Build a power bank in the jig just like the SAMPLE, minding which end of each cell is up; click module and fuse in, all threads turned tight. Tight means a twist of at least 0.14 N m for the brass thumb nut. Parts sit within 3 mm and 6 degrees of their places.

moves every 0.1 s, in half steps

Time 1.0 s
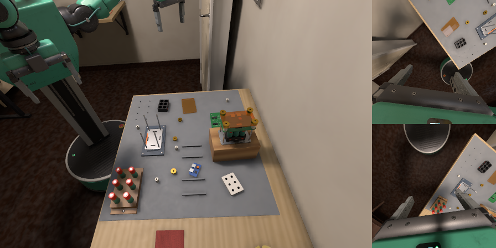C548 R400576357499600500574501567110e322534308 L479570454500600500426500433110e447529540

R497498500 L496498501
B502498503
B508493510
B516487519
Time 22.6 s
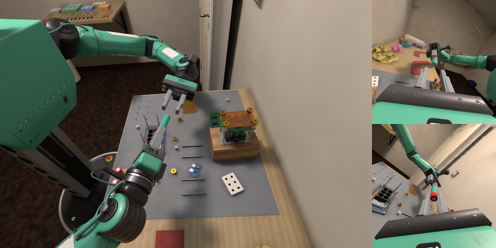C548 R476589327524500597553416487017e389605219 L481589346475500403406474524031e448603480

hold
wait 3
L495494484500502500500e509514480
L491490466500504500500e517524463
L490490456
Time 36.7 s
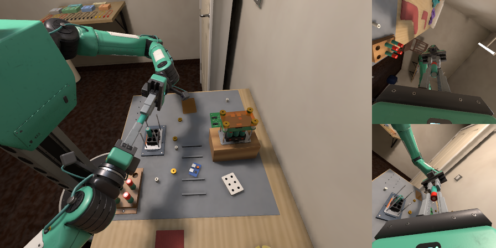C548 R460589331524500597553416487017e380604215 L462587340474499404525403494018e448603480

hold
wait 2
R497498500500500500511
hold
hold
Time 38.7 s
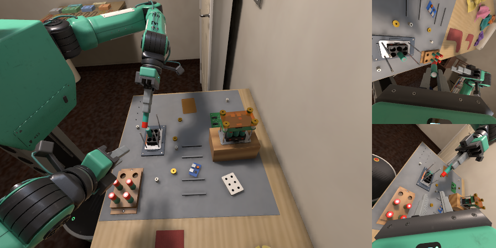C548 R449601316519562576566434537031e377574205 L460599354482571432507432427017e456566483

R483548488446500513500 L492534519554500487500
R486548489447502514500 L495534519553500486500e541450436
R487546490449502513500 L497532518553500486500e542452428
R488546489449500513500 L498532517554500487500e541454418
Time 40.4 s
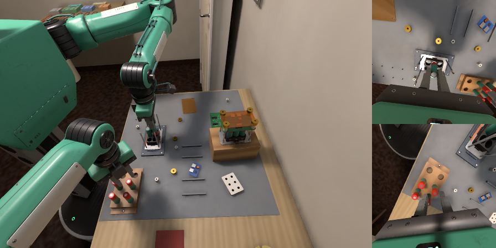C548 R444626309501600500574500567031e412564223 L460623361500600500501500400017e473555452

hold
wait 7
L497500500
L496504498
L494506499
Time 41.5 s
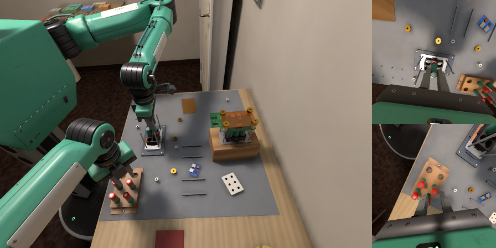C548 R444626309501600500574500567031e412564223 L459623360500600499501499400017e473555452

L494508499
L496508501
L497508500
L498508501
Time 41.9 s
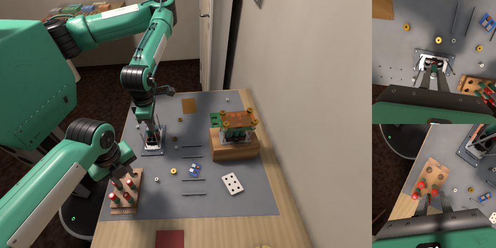C548 R444626309501600500574500567031e412564223 L459625360500600499501499400017e473556451

L498508501e501498494
L498508501e501498494
L497508500
L497508500
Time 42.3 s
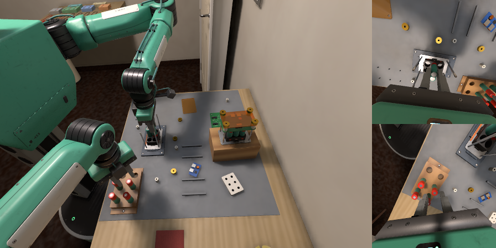C548 R444626309501600500574500567031e412564223 L459628360500600500501500400017e473556451

L498508501
L498508501
L498508501
L498508501
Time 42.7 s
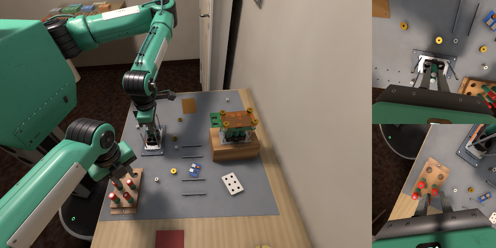C548 R444626309501600500574500567031e412564223 L459630360500600499501499400017e473558451

L498508501
L497506500
hold
hold
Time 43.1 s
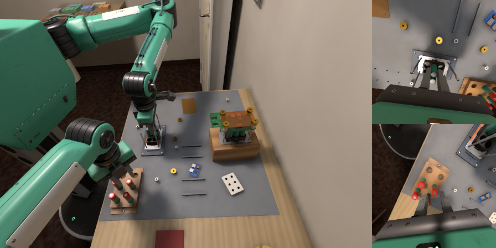C548 R444626309501600500574500567031e412564223 L459630360501600500501500400017e473558451

R500510500500500503500 L498502501500500500500
R500520503 L498500501500500500510
R500526503 L498498501500500500506
R498526501e504506505
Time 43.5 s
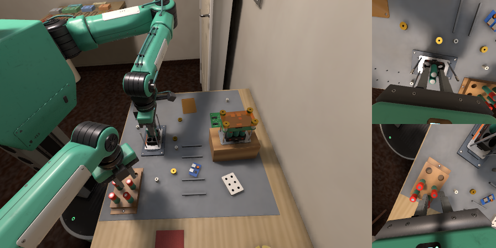C548 R445630309499600500574501567031e412566223 L459630360500600500501500400026e473558451

R497520500e501504502 L497498500
R498510501500500500500 L497496500
L497484500
R498500501500500500469 L498470501
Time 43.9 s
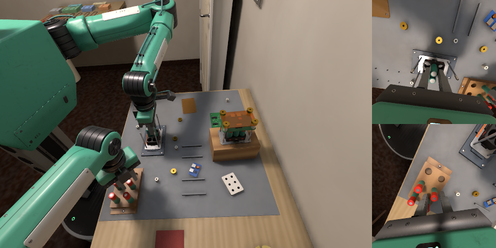C548 R445633310499600500574501567031e412567224 L459629360500600500501500400023e473557451

L498452501
L498442501
L497454500
L499470498
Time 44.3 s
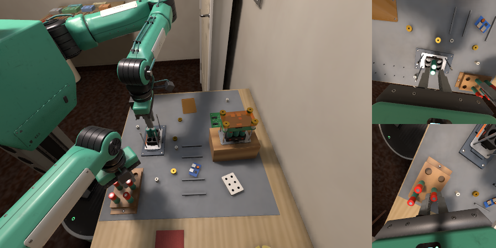C548 R444633310499600500574501567017e412567224 L459619360501600500501500400023e472552452

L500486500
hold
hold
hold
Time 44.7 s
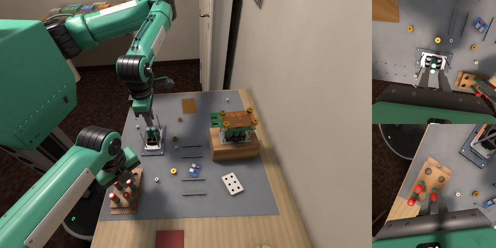C548 R444633310499600500574501567017e412567224 L459617360500600500501500400023e472552452

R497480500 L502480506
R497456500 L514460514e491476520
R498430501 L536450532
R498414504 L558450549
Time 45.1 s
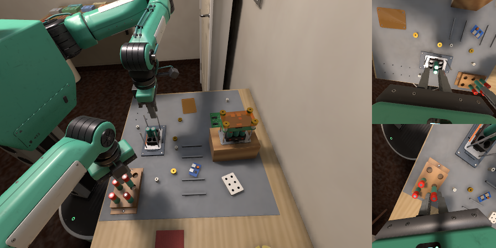C548 R444622309499600500574501567017e412562223 L465609365501600500501500400023e470548457

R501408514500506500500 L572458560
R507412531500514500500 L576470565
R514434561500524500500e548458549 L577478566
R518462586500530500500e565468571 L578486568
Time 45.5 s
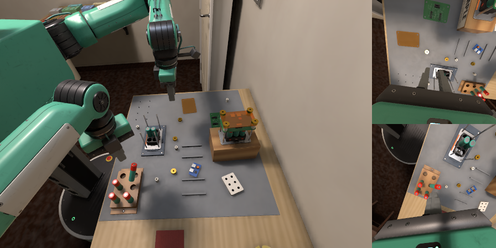C548 R446607317499600500581501559000e417553229 L480603377500600500501500400023e464547470

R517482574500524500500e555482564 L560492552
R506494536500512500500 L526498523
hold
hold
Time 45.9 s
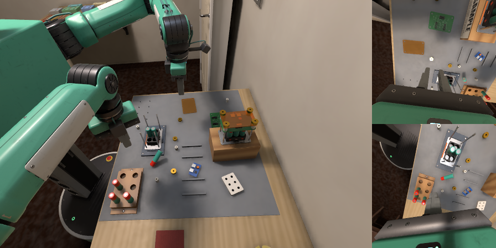C548 R448605326499600499587501549000e425550237 L488602384500600500501500400023e462548474

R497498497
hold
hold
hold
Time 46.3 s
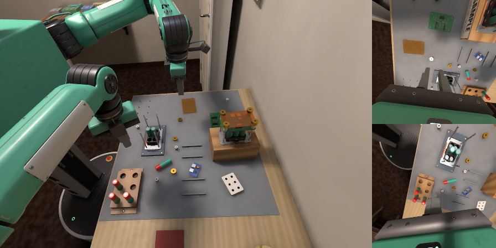C548 R449605326499600499587501549000e424550237 L488603384500600500501500400023e462548474

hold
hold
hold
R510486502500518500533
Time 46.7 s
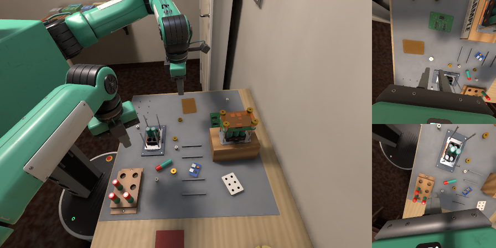C548 R449605326499600499588501548000e424550237 L488603384500600500501500400023e462548474

R526480507500540500500
R549502512502560499500
R565534517502576499500
R565560517502584499500
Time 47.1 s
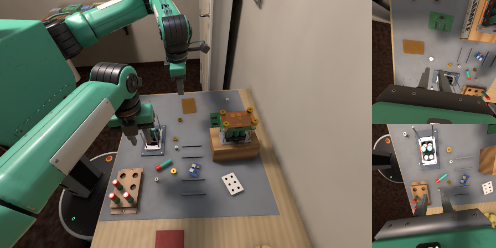C548 R461608329499600500600501500033e428550242 L488603384501600500501500400023e462548474

R555574514502586499500e524530529
R540584508502588499500
R528588506500586497500
R517590505500582497500
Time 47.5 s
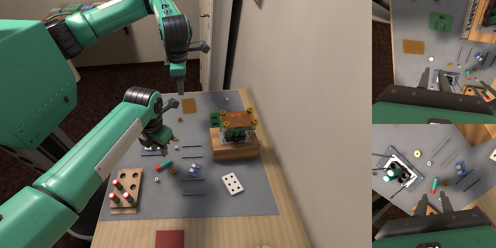C548 R470626332500600500579500439033e432558247 L488602384501600500501500400023e462548474

R510584502500576497500
R503564500500550497500
R500540500502522499500
R497518500
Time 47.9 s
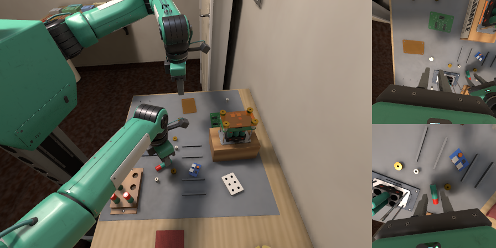C548 R471639332500600500556500417033e433566248 L488603384500600500501500400023e462548474

hold
R497498500499500498500
hold
R499498498500500500500
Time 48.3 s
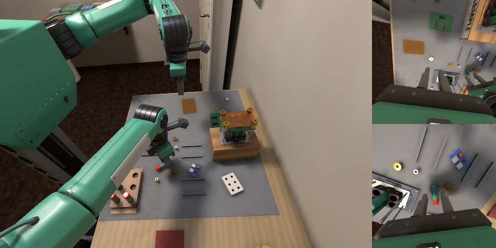C548 R471639332501600499556499417033e433567249 L488603384500600500501500400023e462548474

hold
hold
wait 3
R497510500
R498522501502502499500
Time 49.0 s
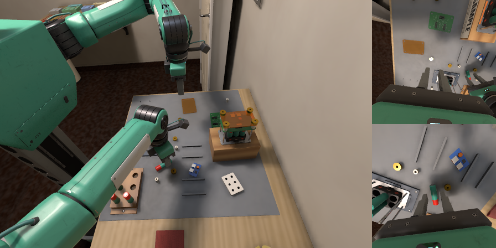C548 R471640332501600499556499417033e433567249 L488603384500600500501500400023e462548474

R498528501
R499528498
R499520498
R499512498
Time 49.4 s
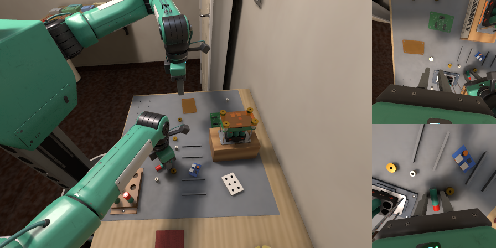C548 R471646332501600500555499416033e433571249 L488603384500600500501500400023e462548474

hold
hold
R497498500500500500467
hold
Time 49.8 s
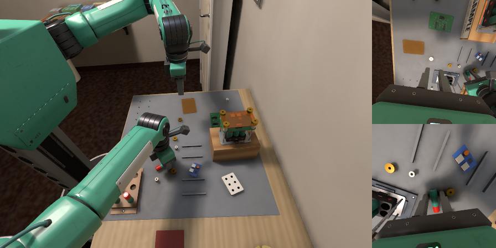C548 R471647332501600500555499416018e433571249 L488603384500600500501500400023e462548474

hold
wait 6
R497498497
hold
hold
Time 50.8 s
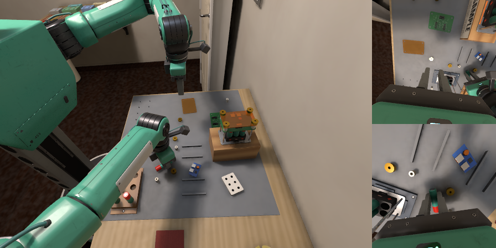C548 R471647332501600500555499416017e433571249 L488603384500600500501500400023e462548474

hold
R497484500498506501500 L499484496499510493508
R496470498497514505500 L498472488499522486500
R493460498496530511500e509478514 L494464474498536478500
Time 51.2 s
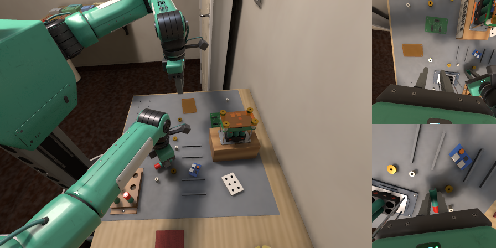C548 R471643332498600498548499412017e434570249 L488599382508600498489499401031e461547474

R495458497494544518500e510478515 L489462458496546473500
R495456497494550521500 L486468445493550472500
R493456498495550522500 L484476439490550472500
R496454498498552523500 L483482434486550473500
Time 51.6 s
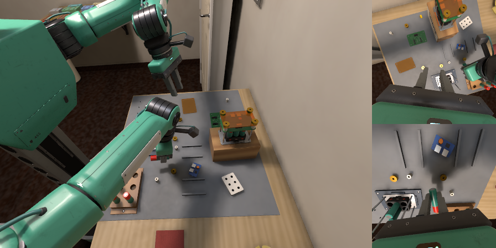C548 R470633331481598498512500401017e435565252 L485593370526595486453500412031e463545471

R497454497499552521500 L481488433484550474500
R497454497500550523500 L480492431481550477500e505510496
R499456498503550523500 L480494431478550476500e503516500
R502456499506552521500 L480498431475550479500
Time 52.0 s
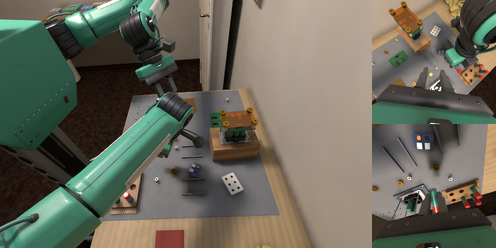C548 R470625331468594507477500403017e435564251 L482592357533588464426500432031e464547470

R506456498508552519500 L480502431475550482500
R507456497511550520500 L483506431475548485500
R507458497512550518500 L485510440476544489500
R509458495514552517500 L490512456481534492500
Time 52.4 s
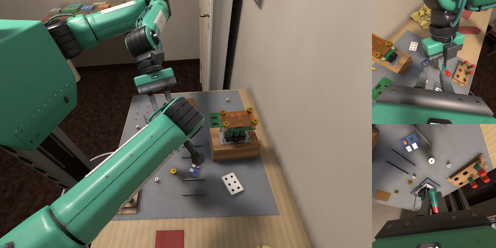C548 R472614331461587531438500422017e432564245 L478593341523574437406500466031e465556469

R515458493517552517500e478500466 L495510475486520496500
R521462491517550515500e474504465 L498504488493510498500
R525466490519550513500e475508466 L497500497
R524482488519548510500e471518464
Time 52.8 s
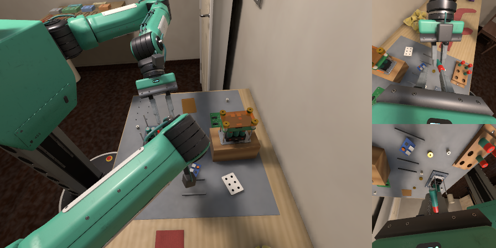C548 R477607329467578553415500448017e426564237 L478594339519571432404500473031e465559469

R524496488518544509500
R516506492514534504500
R506510498510522502500
hold
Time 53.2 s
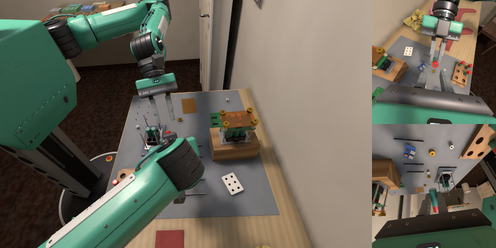C548 R481608328480570568404500473017e420569231 L478594339519571432404500473031e465559470

R498500501
hold
hold
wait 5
L500506484
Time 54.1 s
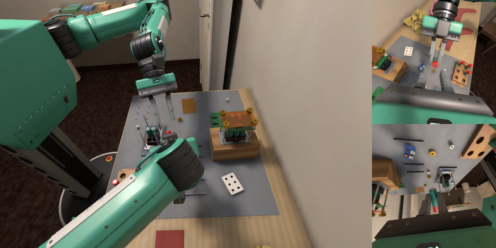C548 R481608328480571568404500472017e420569231 L478594339519571432404500473031e465559470

L502514470503500500500
L503522466
L503524469
L502520477e511504476
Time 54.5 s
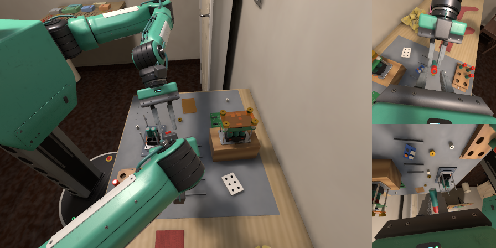C548 R481608328480571568404500472017e420569231 L479599332519572433404500473031e469561462

L501512489e506500482
Le502502493
L497498500
hold
